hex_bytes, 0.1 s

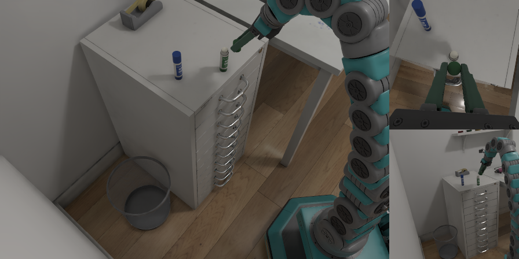R 106 647 691, -47 85 26, 49 0 87, 24. Camera 1546, -2 84 54, 100 2 0

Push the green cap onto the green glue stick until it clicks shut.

800800800800800800FE9
